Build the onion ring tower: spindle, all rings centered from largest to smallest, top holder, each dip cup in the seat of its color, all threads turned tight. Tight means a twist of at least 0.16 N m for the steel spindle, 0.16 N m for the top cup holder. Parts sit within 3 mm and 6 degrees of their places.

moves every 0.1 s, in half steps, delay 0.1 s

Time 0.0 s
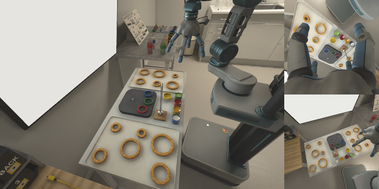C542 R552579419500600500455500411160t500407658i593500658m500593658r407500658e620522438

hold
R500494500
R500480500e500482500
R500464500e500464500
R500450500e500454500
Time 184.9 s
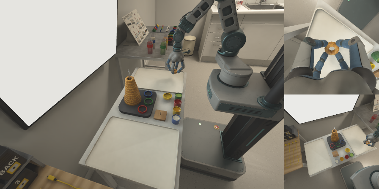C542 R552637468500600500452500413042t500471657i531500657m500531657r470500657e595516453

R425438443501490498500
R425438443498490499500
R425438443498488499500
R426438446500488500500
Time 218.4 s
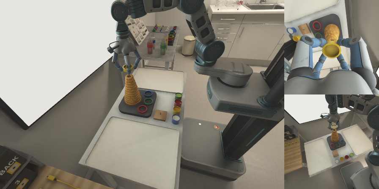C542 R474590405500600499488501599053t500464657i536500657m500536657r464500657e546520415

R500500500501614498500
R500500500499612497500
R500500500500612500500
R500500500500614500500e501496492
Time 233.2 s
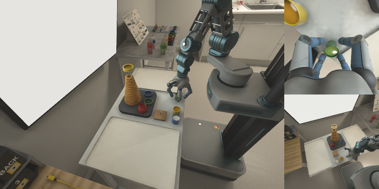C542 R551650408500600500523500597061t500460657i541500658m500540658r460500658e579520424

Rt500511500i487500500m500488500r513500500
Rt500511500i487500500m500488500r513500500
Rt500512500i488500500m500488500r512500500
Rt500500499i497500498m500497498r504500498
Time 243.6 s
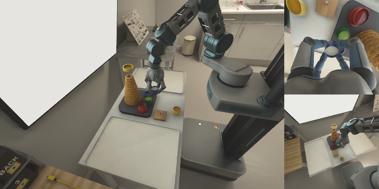C542 R510632407500600500424500565041t500471657i530500657m500531657r470500657e564522426

R459528536500490500500
R474520520501494503500
R487508508
hold
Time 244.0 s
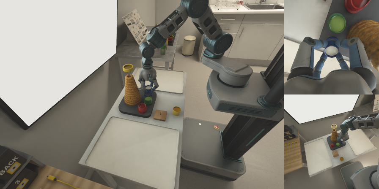C542 R501638416501600500419501559041t500471657i530500657m500531657r470500657e556527428

hold
R500500500500500500500
hold
R500504500
R503514499
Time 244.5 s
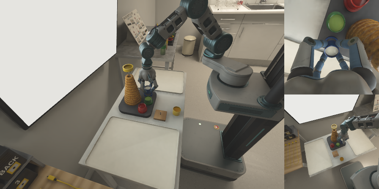C542 R500638416500600500419500558041t500471657i530500657m500531657r470500657e556528428

R503520499
R503522499
R502520501
R500516500
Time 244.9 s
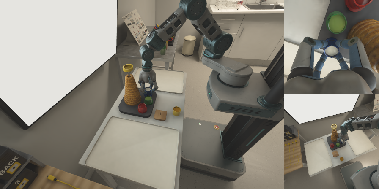C542 R501642416500600500419500558041t500471657i530500657m500531657r470500657e554529428

R500512500
hold
hold
hold
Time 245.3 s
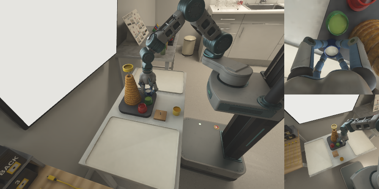C542 R501644416500600500419500558041t500471657i530500657m500531657r470500657e553530428

Rt500507498i489500496m500489496r512500495
Rt500502500i496500499m500496499r504500499
Rt500499500i501500500m500501500r499500500
Rt500497500i503500500m500503500r497500500
Rt500495500i505500500m500505500r495500500
Rt500490500i510500500m500510500r490500500
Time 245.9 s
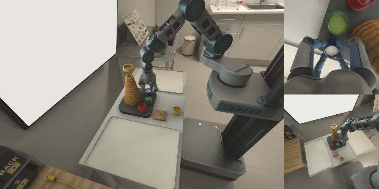C542 R501644416500600500419500558046t500468657i532500657m500533657r468500658e553530428

Rt500492500i507500500m500506500r492500500
hold
Rt500499500r499500500
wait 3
R500484500m500501500
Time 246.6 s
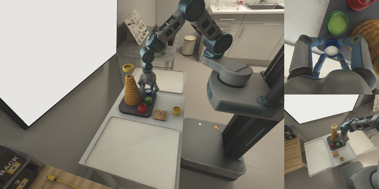C542 R501644416500600500419500558061t500459657i540500657m500540657r460500658e553530428

R501466498
R506454494
R516452485
R534462465
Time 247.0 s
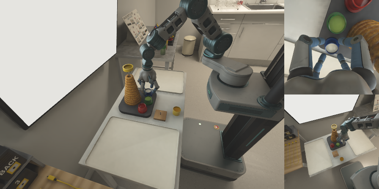C542 R501638416500600500419500558062t500459657i540500657m500541657r460500658e556527428

R551472446
R564482434
R572490428e546482478
R577502428
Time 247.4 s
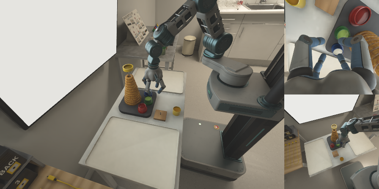C542 R511632406499600500419499558062t500459657i540500657m500541657r460500658e564521425

R579510428
R577516428
R576518430
R571518438
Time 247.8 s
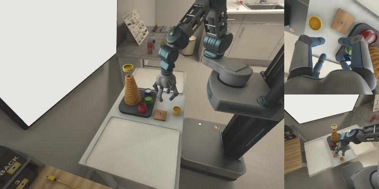C542 R527634391500600500419499559062t500459657i540500657m500541657r460500658e571519419

R562514446
R546510459
R531506473
R515504486
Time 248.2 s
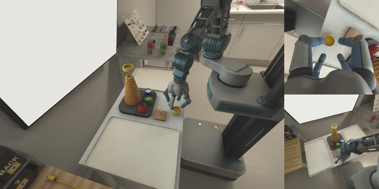C542 R540637379500600500419499559062t500459657i540500657m500541657r460500658e575518413

hold
hold
R499500502
hold
R500508500
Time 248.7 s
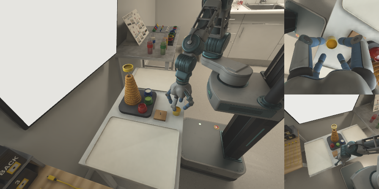C542 R542637377500600500419500558062t500459657i540500657m500541657r460500658e575518412

R500520500
R500536500
R500546500
R500546500
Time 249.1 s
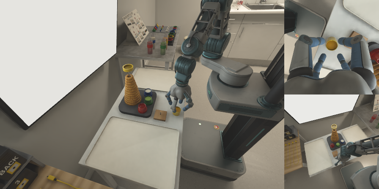C542 R542641377500600500419500558062t500459657i540500657m500541657r460500658e573520410

R500538500
R500524500
hold
hold
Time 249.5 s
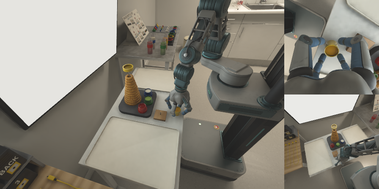C542 R542649377500600500419500558062t500459657i540500657m500541657r460500658e569524406

hold
Rt500512500i488500500m500489500r513500500
hold
Rt500512500i488500500m500488500r513500499
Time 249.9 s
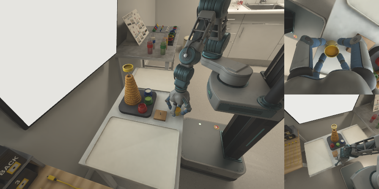C542 R542649377500600500419500558051t500466658i535500658m500536657r466500658e569524406

Rt500502500i495500500m500489500r502500499
Rt500503498i495500497m500496498r507500497
Rt500507496i489500494m500491495r513500494
Rt500511495i484500493m500486493r518500493
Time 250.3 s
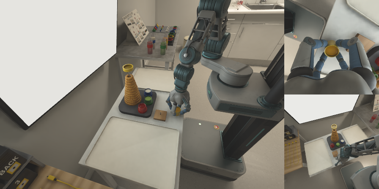C542 R542649377500600500419500558042t500470657i531500658m500531658r469500658e569524406

hold
R500500500
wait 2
R500480500
R497460501
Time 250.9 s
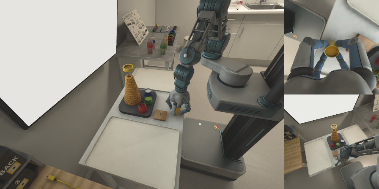C542 R542649377500600500419500558041t500471657i530500657m500531657r470500657e569524406

R487436506
R474420514
R455414520
R440414525
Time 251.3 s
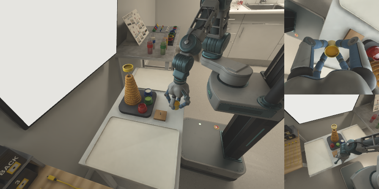C542 R538635379500600500419500558041t500471657i530500657m500531657r470500657e574518412

R431416526
R430416528
R432416529
R432416529
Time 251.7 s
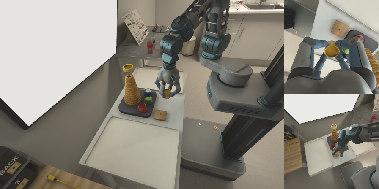C542 R524617385500600500419500558041t500471657i530500657m500531657r470500657e575515420

R431416526
R431416526e482510508
R433416527e475510504
R434416530
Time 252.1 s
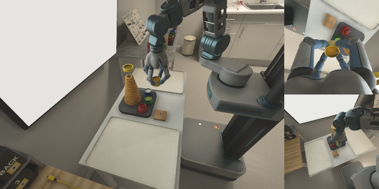C542 R510599391500600500419500558041t500471657i530500657m500531657r470500657e573514423

R429416526
R427420527
R421432531
R414448533
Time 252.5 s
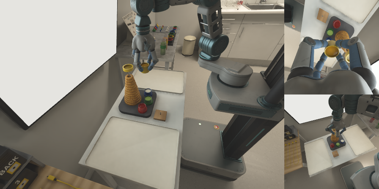C542 R496582397500600500419500558041t500471657i530500657m500531657r470500657e565516422

R411472534e419540488
R416492532e421546489
R436504524e439540493
R457508514e460532500
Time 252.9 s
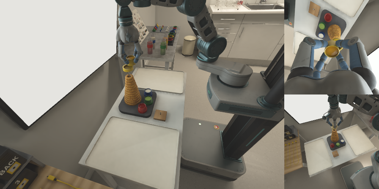C542 R478576404501600500419501558041t500471657i530500657m500531657r470500657e549523419

R478508507
hold
Rt500509497m500485494
hold
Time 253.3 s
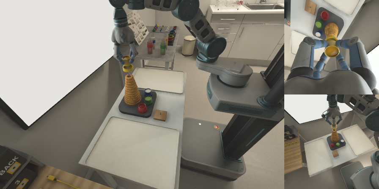C542 R474578405500600500419500558041t500471657i530500657m500531657r470500657e543527419

hold
R500508500
R501518498
R500522500
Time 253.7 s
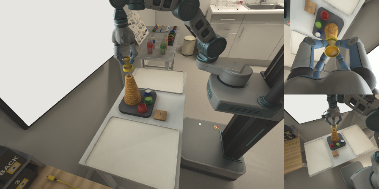C542 R474579405500600500419500558041t500471657i530500657m500530657r470500657e544527419

R502520501
R500518500
R500516500
hold
